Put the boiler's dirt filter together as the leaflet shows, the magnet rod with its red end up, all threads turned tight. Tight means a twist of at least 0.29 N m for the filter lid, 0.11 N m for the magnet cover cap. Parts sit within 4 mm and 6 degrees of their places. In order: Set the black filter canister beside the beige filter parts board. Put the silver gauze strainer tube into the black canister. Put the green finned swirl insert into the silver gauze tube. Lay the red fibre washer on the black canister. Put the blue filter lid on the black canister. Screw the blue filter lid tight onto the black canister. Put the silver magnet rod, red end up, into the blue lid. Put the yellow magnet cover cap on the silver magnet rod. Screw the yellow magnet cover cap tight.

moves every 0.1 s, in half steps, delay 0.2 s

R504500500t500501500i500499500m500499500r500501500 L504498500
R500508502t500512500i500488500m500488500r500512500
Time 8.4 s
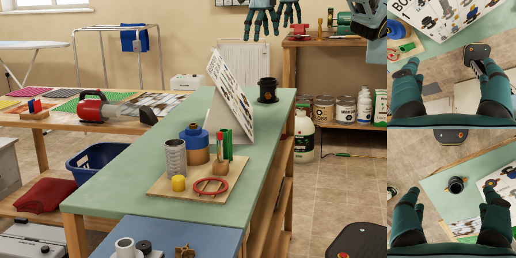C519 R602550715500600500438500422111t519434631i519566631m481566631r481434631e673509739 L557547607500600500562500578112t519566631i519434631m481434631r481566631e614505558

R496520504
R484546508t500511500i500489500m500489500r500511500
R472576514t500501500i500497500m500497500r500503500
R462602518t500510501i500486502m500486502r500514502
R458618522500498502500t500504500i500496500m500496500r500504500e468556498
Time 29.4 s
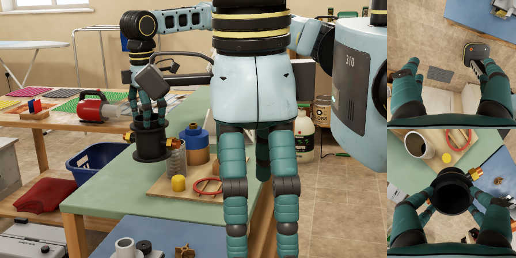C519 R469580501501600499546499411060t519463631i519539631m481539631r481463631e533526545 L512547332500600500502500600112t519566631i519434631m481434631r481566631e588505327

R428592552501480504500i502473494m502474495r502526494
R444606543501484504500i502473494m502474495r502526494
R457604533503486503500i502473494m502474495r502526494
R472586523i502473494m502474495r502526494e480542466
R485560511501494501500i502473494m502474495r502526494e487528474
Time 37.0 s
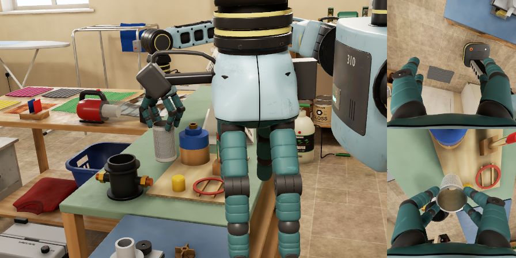C519 R475591528500600500582500443041t519472630i519529631m481530631r481470631e547535560 L513547332500600500502500600112t519566631i519434631m481434631r481566631e588505327

R384464438500494503500
R402482446
R428492460500496503500
R459498475
hold
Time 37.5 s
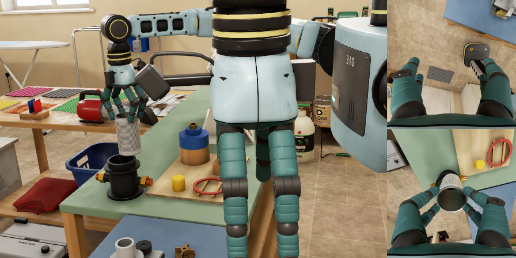C519 R453582517501600499584498446041t519472630i519529631m481530631r481470631e528530540 L512547332500600500502500600112t519566631i519434631m481434631r481566631e588505328

hold
hold
R503500503501500501500
hold
R501500501
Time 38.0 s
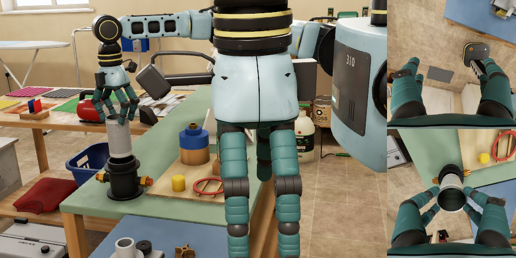C519 R449582514500600499585499447041t519472630i519529631m481530631r481470631e524531532 L513547332500600500502500600112t519566631i519434631m481434631r481566631e588505327

R501502501
R503510503499500501500
R503518503
R504530504
R503542503499500501500
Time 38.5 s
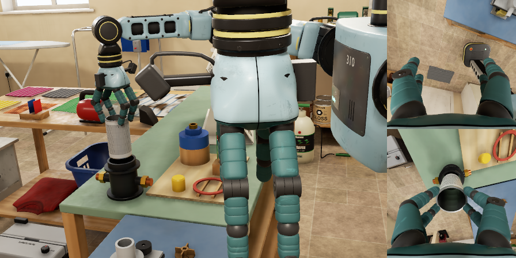C519 R449583514500600500585500447041t519472630i519529631m481530631r481470631e524531532 L513547332500600500502500600112t519566631i519434631m481434631r481566631e588505327

R503558503
R501572501
R501580501e500530500
R504584502
R504576502
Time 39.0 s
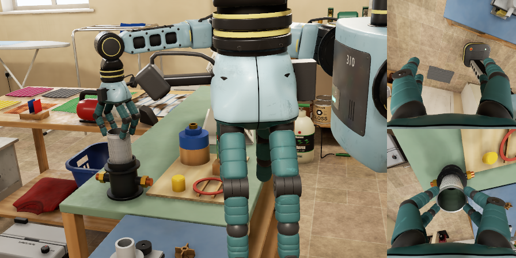C519 R449594515500600499585500447041t519472630i519529631m481530631r481470631e524535534 L513547332500600500502500600112t519566631i519434631m481434631r481566631e588505327

R504562502
R504544502
R503528500
R503514500t499505499i500490498m500490498r500510498
R503506500t500499500i500500501m500500501r500499500
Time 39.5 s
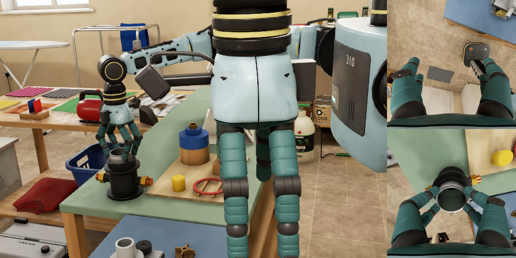C519 R449607515500600499585500447041t519472630i519529631m481530631r481470631e523541534 L513547332500600500502500600112t519566631i519434631m481434631r481566631e588505327

Rt500498500i500502500m500502500r500498500
Rt500496500i500504500m500504500r500496500
Rt500494500i500507500m500506500r500495500
Rt500494500i500507500m500506500r500494500
R503490503i500506500m500503500r500497500
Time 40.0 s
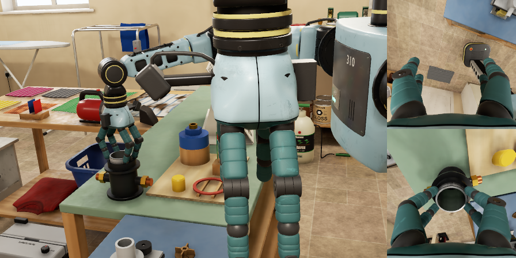C519 R449608515500600499585500447047t519468631i519531631m481533631r481467631e523542534 L513547332500600500502500600112t519566631i519434631m481434631r481566631e588505327

R503474503t499499500i500502500r500499500
R511452506t499512500i500488500m500488500r500512500
R526434514i500488500
R552436528t500512500i500488500m500488500r500512500e539464561
R585454547500498500500t500502500i500497500m500497500r500503500e565464590
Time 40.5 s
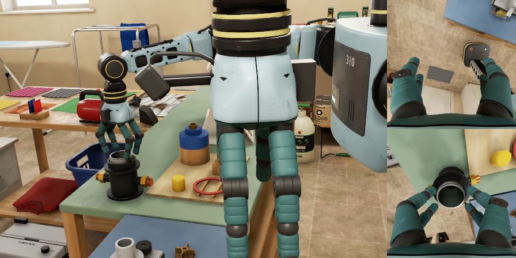C519 R450604515499600499585500447046t518469631i519532631m481532631r481468631e524540534 L513547332500600500502500600112t519566631i519434631m481434631r481566631e588505327

R612476561t500506499i500490498m500490498r500510498
R630490569500496497500t500501500i500497499m500497499r500503499
R638498572500496497500t500506499i500490498m500490498r500510498
R641502572500496497500t500501500i500498500m500498500r500502500
R641504572500494497500t500506499i500491498m500491498r500509498
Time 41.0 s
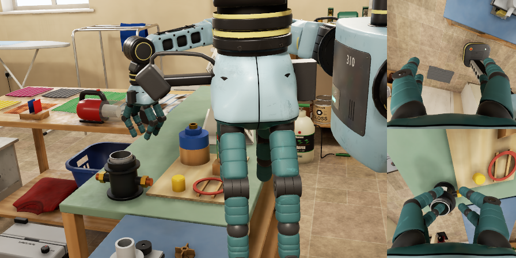C519 R468597525498600500585501448026t518478630i519521630m481521630r481479630e537534552 L513547332500600500502500600112t519566631i519434631m481434631r481566631e588505327

R638502572t500498501i500503501m500504501r500497501
R638502572499496496500
R638504572499496496500r500494502
R637512570500496497500i500503501m500503501
R631520567500494497500
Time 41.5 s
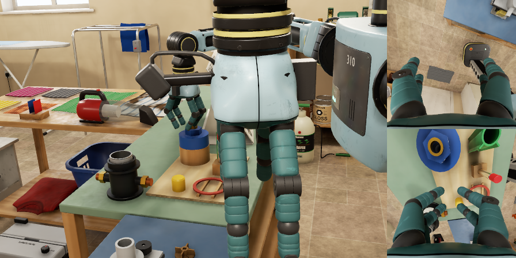C519 R495597539498600500587501450024t518479631i519519630m481520630r481481630e564539568 L513547332500600500502500600112t519566631i519434631m481434631r481566631e588505327

R615526558
R588528544e591532493
R559522530
R530514516
hold
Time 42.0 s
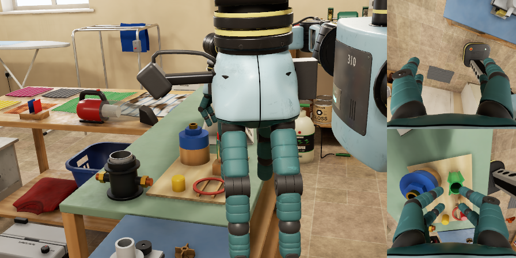C519 R518601551499600499588501453026t518478631i519521631m481522631r481478631e591546571 L513547332500600500502500600112t519566631i519434631m481434631r481566631e588505327

R506502503501500499500
hold
R503500500
hold
R501500499500506500500
R501500499500514500500
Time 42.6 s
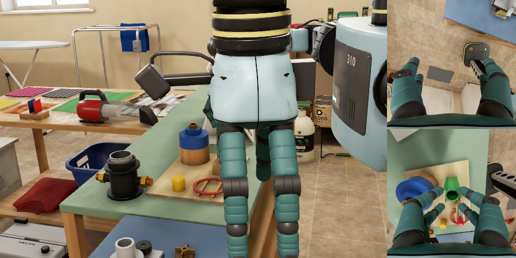C519 R520603553500600500588500453026t518478631i519521631m481522631r481478631e595548571 L513547332500600500502500600112t519566631i519434631m481434631r481566631e588505327

R501500499500528500500
R501500499500538500500
R501500499500546500500
R504500499500550500500
R504500499500552500500
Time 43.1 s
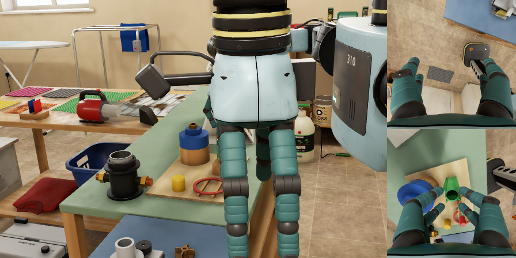C519 R520603552500600500582500442026t518478631i519521631m481522631r481478631e594547571 L513547332500600500502500600112t519566631i519434631m481434631r481566631e588505327

R504500499500552500500
R503502497500550500500
R501506499500546500500
R501518499500538500500
R501528499500526500500t500501500i500499500m500499500r500501500
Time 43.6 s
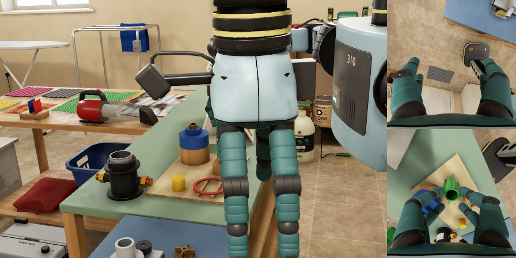C519 R520603552500600500557500418026t518478631i519521631m481522631r481478631e595547571 L513547332500600500502500600112t519566631i519434631m481434631r481566631e588505327

R503530500t500504499i500494498m500494498r500506498
R503524500500506500500t500505500i500496500m500495500r500505500
R503514500i500496500
Rt500504501i500497501m500497501r500503501
Rt500504500i500496500m500496500r500504500
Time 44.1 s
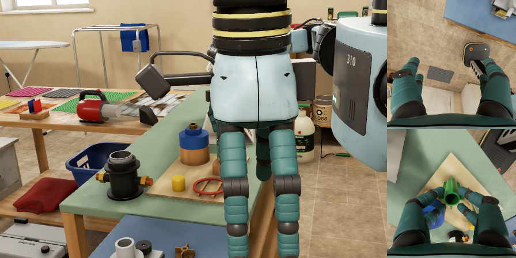C519 R520608552500600500541500409020t518481631i519518630m481518630r481482630e594547571 L513547332500600500502500600112t519566631i519434631m481434631r481566631e588505327

Rt500505500i500496500m500495500r500505500
Rt500505500i500496500m500495500r500505500
Rt500504500i500496500m500495500r500505500
Rt500502499i500497499m500496499r500503499
R501498499500502500500t500506497i500491496m500491496r500509496
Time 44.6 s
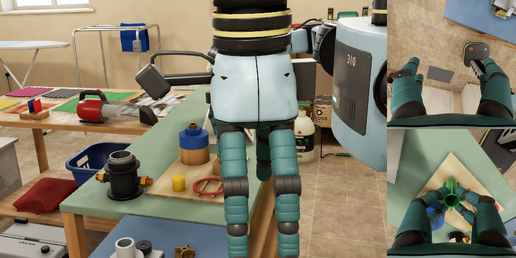C519 R520609552500600500541500409010t518487631i519514631m481514631r481487631e594547571 L513547332500600500502500600112t519566631i519434631m481434631r481566631e588505327

R501488499t500509495i500485493m500485493r500515493
R501470499t500509496i500485493m500485493r500515493
R493440495t500509496i500486493m500486493r500515493e496504501
R485412492i500486494
R470392482500498500500m500486494r500514494
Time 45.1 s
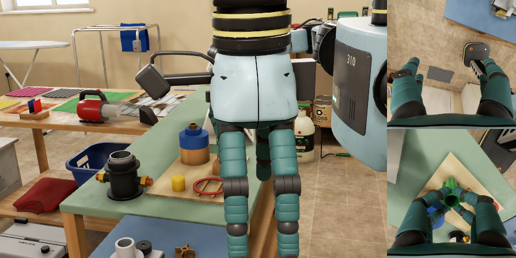C519 R520607552500600500540500408004t519490630i519511630m481510630r481490630e594547571 L513547332500600500502500600112t519566631i519434631m481434631r481566631e588505327

R455386474m500487494
R433400461
R410422452500496500500
R392450441
R380472433500496500500
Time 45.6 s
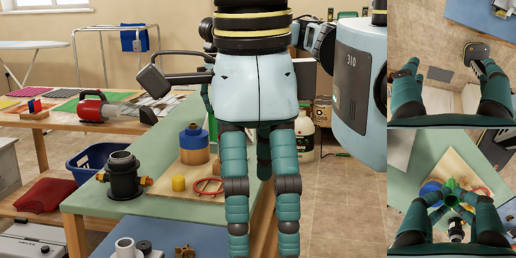C519 R513588549500600500540500409003t519491630i519510630m481510630r481490630e585544572 L513547332500600500502500600112t519566631i519434631m481434631r481566631e588505328

R373484429499496501500e365448458
R370490428
R370490428500496503500
R370492428
R370492428500496503500
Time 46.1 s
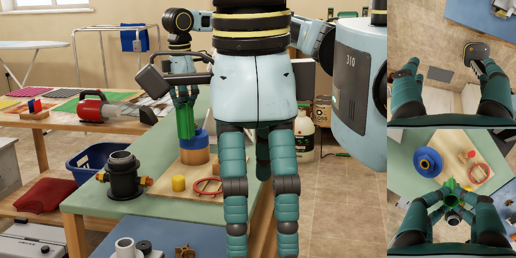C519 R489581536502600500543499410003t519491630i519510630m481510630r481490630e559534566 L513547332500600500502500600112t519566631i519434631m481434631r481566631e588505328

R370494428
R375496430501496504500
R381500435
R406502447500496506500
R435504464
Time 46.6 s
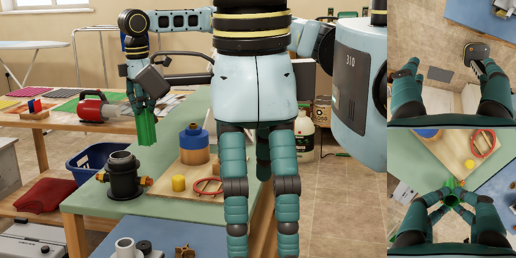C519 R463580522502600500545499411003t519491630i519510630m481510630r481490630e534530548 L513547332500600500502500600112t519566631i519434631m481434631r481566631e588505327

R466504480
hold
hold
hold
hold
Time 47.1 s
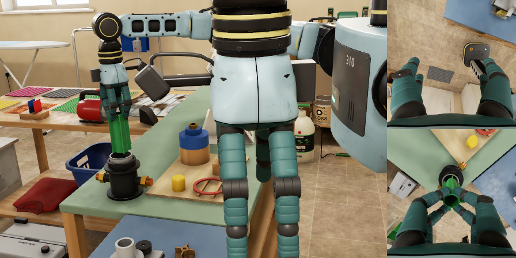C519 R449580514501600500546499411003t519491630i519510630m481510630r481490630e524531533 L513547332500600500502500600112t519566631i519434631m481434631r481566631e588505327

hold
R501500501t499508497i501487494m501487494r501514493
R500502503
R500504503
R497508503
R499514501i501487494m501487494r501514493e493500490
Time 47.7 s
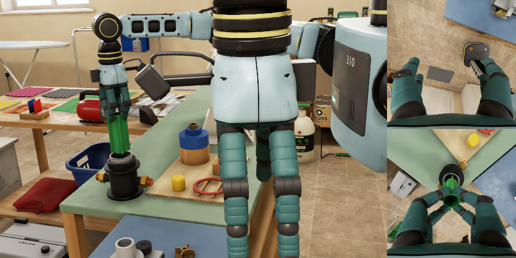C519 R449581514500600500546500411003t519491630i519510630m481510630r481490630e524531533 L513547332500600500502500600112t519566631i519434631m481434631r481566631e588505327

R501518501i501487494m501487494r501514493
R501516501i501487494m501487494r501514493
R503512503i501487494m501487494r501514493
R503508503i501487494m501487494r501514494
R503508503i501487494m501487494r501514494
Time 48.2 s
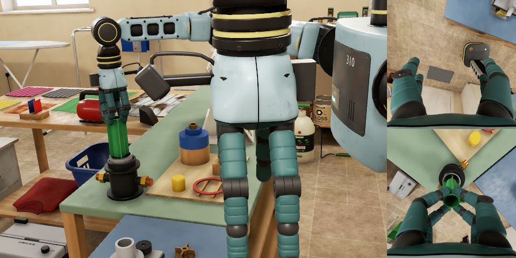C519 R448583514500600500546500411003t519491630i519510630m481510630r481490630e523532532 L513547332500600500502500600112t519566631i519434631m481434631r481566631e588505327

Ri501487494m501487494r501513494
Ri501487494m501487494r501513494
Ri502486494m502487494r502513494
Ri502486494m502487494r502513494
R501504501i502486494m502487494r502513494
R501498501i502486494m502487494r502513494
R501490501t498508497i502486494m502487494r502513494
R503484503i502486494m502487494r502514494
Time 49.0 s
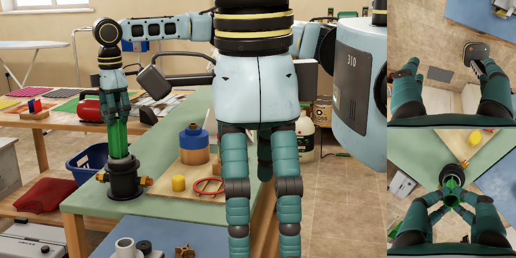C519 R448584514499600500546500411003t519491630i519510630m481510630r481490630e523532532 L513547332500600500502500600112t519566631i519434631m481434631r481566631e588505327

R503484503i502486494m502487494r502514494
R504486502i502486494m502487494r502514494
Ri502487494m502487495r502514494
Ri502487494m502487495r502514494
Ri502487494m502487494r502514494
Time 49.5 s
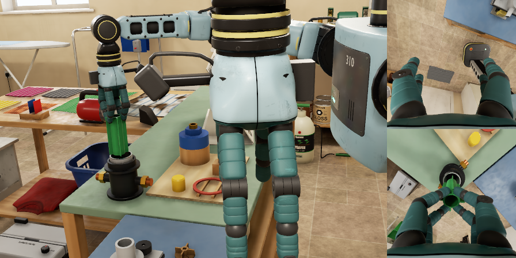C519 R448582515500600500546500411003t519490630i519510630m481510630r481490630e523531532 L513547332500600500502500600112t519566631i519434631m481434631r481566631e588505327

Ri502487494m502486494r502514494
Ri502487494m502486494r502514494
R504500502i502487494m502486494r502514494
R507500502i502487494m502486494r502514494
R507504502i502487494m502486494r502514494
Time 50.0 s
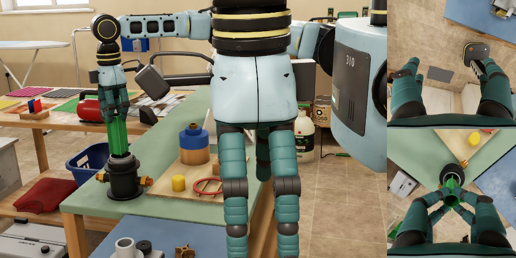C519 R448581515500600500546500411003t519490630i519510630m481510630r481490630e523531532 L513547332500600500502500600112t519566631i519434631m481434631r481566631e588505327

R508506500i502487494m502486494r502514494
R507510502i502487494m502486494r502514494
R506512500i502487494m502486494r502514493
R504514502i502487494m502486494r502514493
R504512502i502487494m502486494r502514493
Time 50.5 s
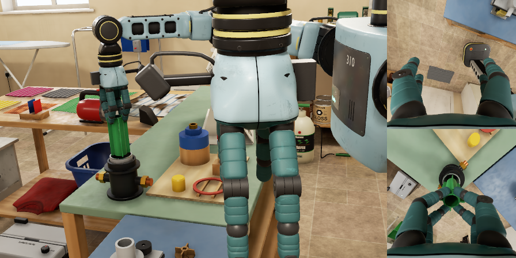C519 R449583515500600500546500411003t519490630i519510630m481510630r481490630e524531533 L513547332500600500502500600112t519566631i519434631m481434631r481566631e588505327

Ri502487494m502486494r502514494
Ri502487494m502486494r502514494
Ri502487494m502486494r502514494
Ri502487494m502486493r502514493
Ri502487494m502486493r502514493
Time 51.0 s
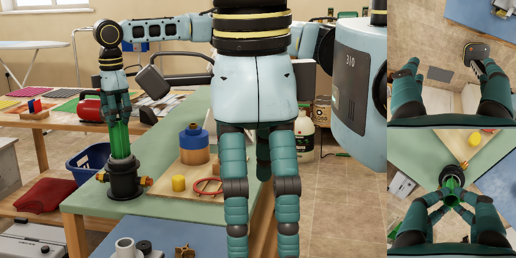C519 R449584515500600500546500411003t519490630i519510630m481510630r481490630e524532533 L513547332500600500502500600112t519566631i519434631m481434631r481566631e588505327

Ri502487494m502486493r502514493
R503506500i502487494m502486494r502514493
R503516500i502487494m502486494r502514493
R503534500i502487494m502486494r502514494
R501556501i502487494m502486494r502514494
R501572501501500501500i502487494m502486493r502514493
R503580503i502487494m502486493r502514493
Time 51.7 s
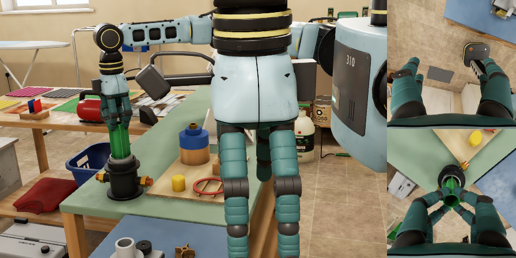C519 R449588514500600500546500411003t519490630i519510630m481510630r481490630e524533533 L513547332500600500502500600112t519566631i519434631m481434631r481566631e588505327

R503574503i502487494m502486493r502514493
R503562503i502487494m502486494r502514493e496522496
R503546500i502487494m502486494r502514493
R503528500i502487494m502486494r502514494
R503516500t500504498i501493497m501493497r501507497
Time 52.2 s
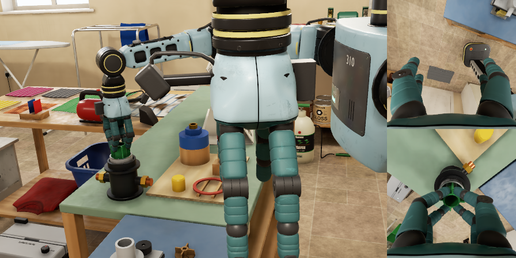C519 R449602515500600501547501411003t519490630i519510630m481510630r481490630e523540534 L513547332500600500502500600112t519566631i519434631m481434631r481566631e588505327

Rt500499500i500499500m500499500r500499500
Rt500498500i500502500m500502500r500498500
Rt500496500i500504500m500504500r500496500
Ri500504500m500504500
hold
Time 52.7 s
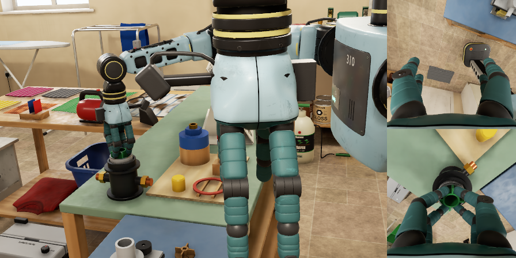C519 R449605515499600500546501411007t519488630i519512630m481512631r481488631e523541534 L513547332500600500502500600112t519566631i519434631m481434631r481566631e588505327

R504496502t500497500i500503500m500503500r500497500
R504494502i500502500m500503500
R507490502t500488500i500514500m500513500r500487500
R511486501t500476501i500525501m500524501r500476501
R521484500500498500500t500467501i500534501m500534501r500466501
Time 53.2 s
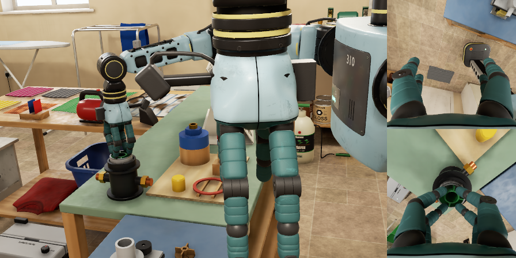C519 R449605515499600500546501411015t519484630i519516630m481516631r481484630e523540534 L513547332500600500502500600112t519566631i519434631m481434631r481566631e588505327

R531484499500496500500t500467500i500534500m500534500r500466500
R543488496500494500500
R553492496500492500500i500513499
R561498496499490499500r500494499
R568504495499490499500
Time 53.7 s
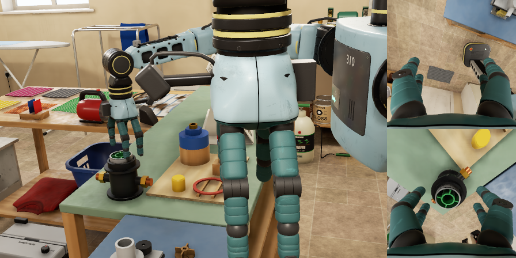C519 R454602514499600501548501412096t519443631i519556631m481555632r481445632e526539538 L513547332500600500502500600112t519566631i519434631m481434631r481566631e588505327

R571510495499490499500
R573514494499490499500m500501500e535496541
R573520494499488499500
R571522495499488499500
R571526495500488497500
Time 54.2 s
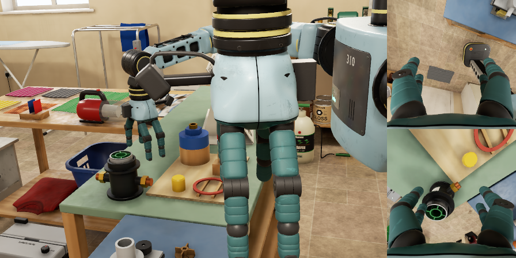C519 R467604513498600501554501416100t519442631i519558631m481559631r481441631e533538549 L513547332500600500502500600112t519566631i519434631m481434631r481566631e588505327

R568528495500490497500
R570530494500490497500
R568530495499490499500
R568530495499490499500
R568530495499490499500
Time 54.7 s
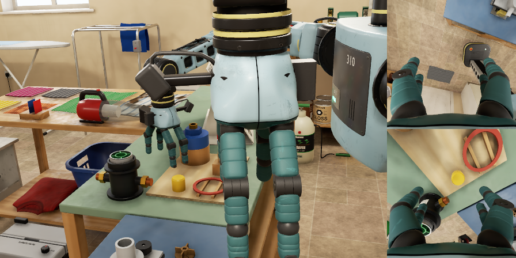C519 R481609511499600501561501421100t519442631i519558631m481559631r481441631e541539556 L513547332500600500502500600112t519566631i519434631m481434631r481566631e588505327

R568530495499490499500
R568530495499490499500e532504520
R568530495500490497500
R567530493500490497500
R563530495500490497500
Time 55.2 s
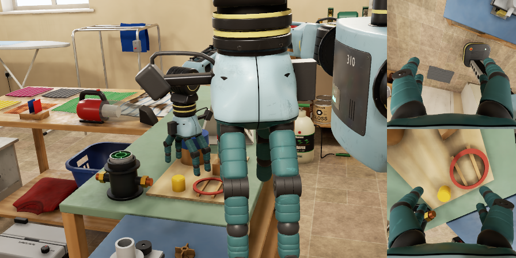C519 R494616510499600500566501425100t519442631i519558631m481559631r481441631e548541561 L513547332500600500502500600112t519566631i519434631m481434631r481566631e588505327

R555532496499490499500
R547530495
R538528498500494500500
R527522497
R518518499
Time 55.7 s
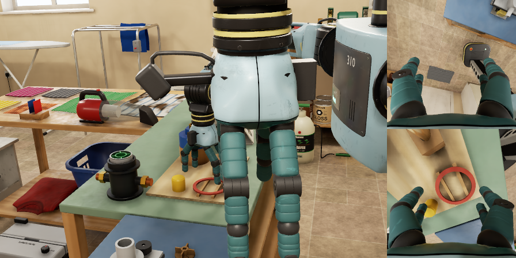C519 R505622509500600500571500429100t519442631i519559631m481559631r481441631e553543564 L513547332500600500502500600112t519566631i519434631m481434631r481566631e588505328

R511512501
hold
hold
hold
hold
